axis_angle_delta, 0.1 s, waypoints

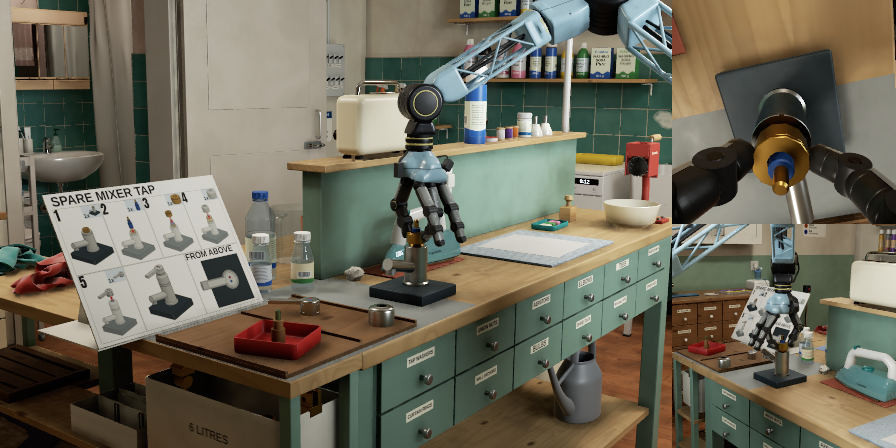R 730 248 147, 0 0 -100, -98 20 0, 35, tips 0 -33 175, 30 104 172, 0 25 177, -30 103 173. Camera -391 1740 482, 66 -73 -17, -74 -67 0

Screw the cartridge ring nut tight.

position: 0.1 0.1 0.0; rotation: 0.00 0.00 -1.00 22.5; gripper: 2.1; thumb: 0.0 2.3 -0.8; index: 0.0 -0.3 0.1; middle: 0.0 -3.4 -1.5; ring: 0.0 -0.3 0.2
